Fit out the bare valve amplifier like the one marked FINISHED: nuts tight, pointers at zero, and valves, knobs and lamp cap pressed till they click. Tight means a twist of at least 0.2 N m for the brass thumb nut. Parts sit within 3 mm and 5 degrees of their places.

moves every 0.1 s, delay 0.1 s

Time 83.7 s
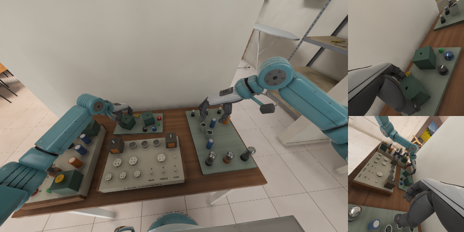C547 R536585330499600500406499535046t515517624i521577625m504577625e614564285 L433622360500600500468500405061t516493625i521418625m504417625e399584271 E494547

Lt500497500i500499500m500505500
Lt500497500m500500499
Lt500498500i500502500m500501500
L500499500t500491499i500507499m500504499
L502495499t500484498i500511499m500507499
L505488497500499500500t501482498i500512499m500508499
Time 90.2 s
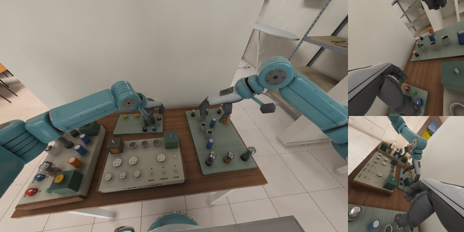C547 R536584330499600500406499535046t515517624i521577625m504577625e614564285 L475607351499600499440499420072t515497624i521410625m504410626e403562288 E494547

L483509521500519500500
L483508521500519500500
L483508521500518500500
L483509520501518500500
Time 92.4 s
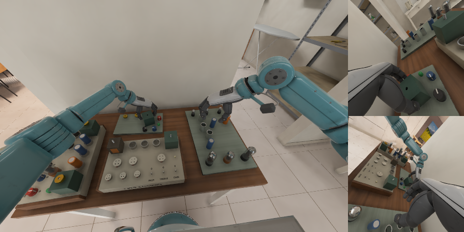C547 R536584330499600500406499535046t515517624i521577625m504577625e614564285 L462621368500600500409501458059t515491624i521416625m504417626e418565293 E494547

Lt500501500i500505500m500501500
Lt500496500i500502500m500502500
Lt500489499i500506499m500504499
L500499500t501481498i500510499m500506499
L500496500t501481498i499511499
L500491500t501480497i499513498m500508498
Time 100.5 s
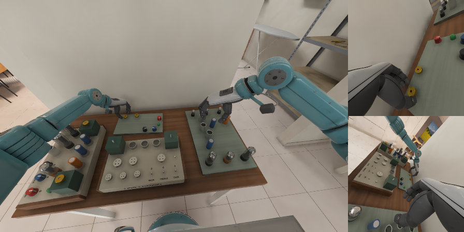C547 R536585330499600500406499535046t515517624i521577625m504577625e614564285 L424629376500600500452500412032t515477624i521430625m504430625e404567286 E494547

L500507500t500497500i500504500m500505500
L500503500t500497500i500504500m500505500
Lt500497500i500504500m500505500
Lt500496500i500504500m500505500
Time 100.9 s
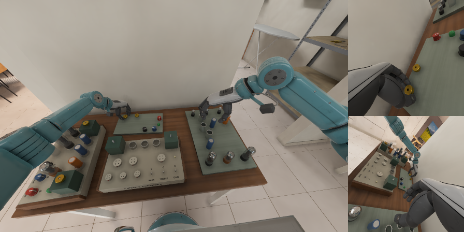C547 R536585330499600500406499535046t515517624i521577625m504577625e614564285 L425631376500600500452500412024t516474624i521434625m504436625e405568286 E494547

Li500504500m500505500
Lt500499500i500504500m499500500
Lt500498500i500501500m500501500
Lt500492498i499503499m500503499
L500499500t500489497i499505498m500504498
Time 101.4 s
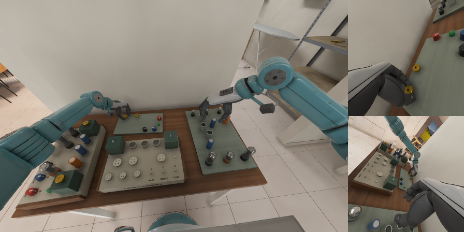C547 R536585330499600500406499535046t515517624i521577625m504577625e614564285 L425631376500600500452500412021t516473625i521437626m504437626e405568286 E494547

L502496498
L506491496t500490498i500507498m500505498
L516484489
L526478482
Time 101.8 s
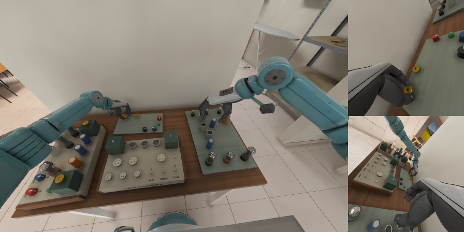C547 R536585330499600500406499535046t515517624i521577625m504577625e614564285 L426629375500600500452500412018t515471624i521437625m504438625e403567285 E494547

L534477476t501489497e477489488
L538479472t501487496e482491491
L541482470t501486496i499508498m501505498e488495493
L541482471t501486496m501506498e494497496
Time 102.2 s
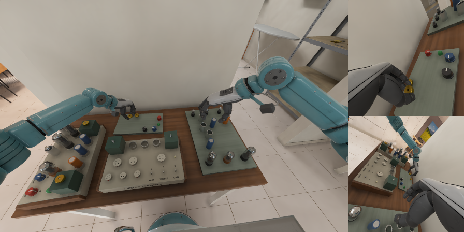C547 R536584330499600500406499535046t515517624i521577625m504577625e614564285 L439620366499600501452500412018t515471624i521437625m504439625e395564281 E494547

L542482470e498497499
L542482470i500509497e501497502
L542482471
L541482471
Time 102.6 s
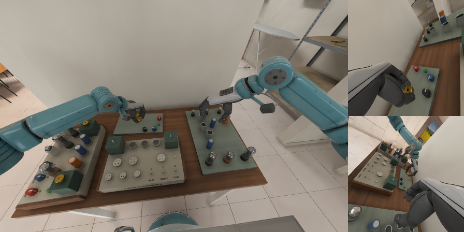C547 R536584330499600500406499535046t515517624i521577625m504577625e614564286 L456613353500600501453500412018t516471624i521437625m504438626e393563281 E494547

L541481471
L541482470500500499500
L542484470
L542486470
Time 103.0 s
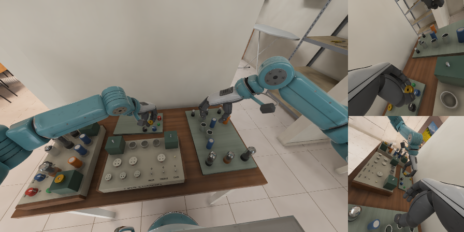C547 R536584330499600500406499535046t515517624i521577625m504577625e614564286 L474605341500600501453501412018t516471624i522438625m504438626e398562284 E494547

L541491471
L538496473e526500513
L529500479
L519501487
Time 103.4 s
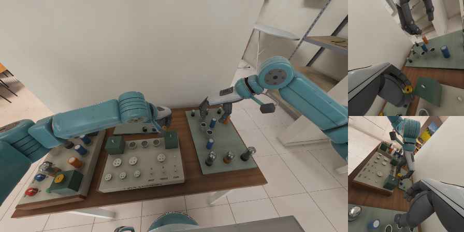C547 R536584330499600500406499535046t515517624i521577625m504577625e613564285 L491601329500600500453501412018t516471624i522438625m504438626e408563290 E494547

L509502494
Lt500491497i499506498m500505498
Lt500491498
hold
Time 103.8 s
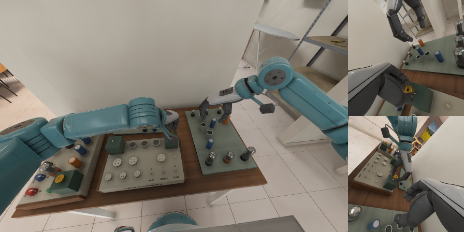C547 R536585330499600500406499535046t515517624i521577625m504577625e614564285 L496602326500600500453500412018t515471624i522438625m504438626e412564291 E494547

Lt501490498i500505499
hold
L499502500
L499504500501500499500
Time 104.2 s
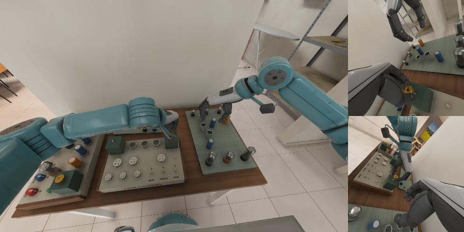C547 R536585330499600500406499535046t515517624i521577625m504577625e614564285 L496602326500600500453500412018t516472624i521438625m504439625e412564291 E494547

L500506500
L500506500501500499500
L500506500
L500506500
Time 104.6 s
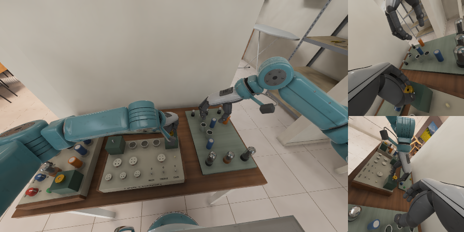C547 R536585330499600500406499535046t515517624i521577625m504577625e614564285 L496604326501600501453502412018t516471624i522438625m504439625e411566290 E494547

L500505500
hold
L500501500
hold
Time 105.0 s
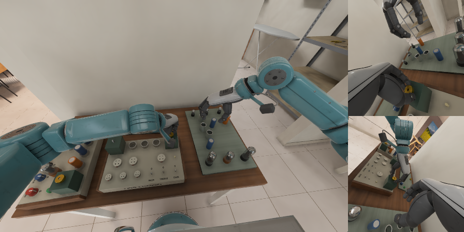C547 R536585330499600500406499535046t515517624i521577625m504577625e614564285 L496606326502600502453502412020t516473625i522437626m504438626e411567290 E494547

hold
L500500500t500495499i499503499m500502499
Lt500501500i500501500m500501500
Li500499500m500499500
L500499500t500502500i500498500m500498500
L499496500t500502500i500497500m500497500
L498491502t500499500i500501500m500500499
L491487509t500504500i500495500m500494500
L483486518t500508500i500491500m500490500
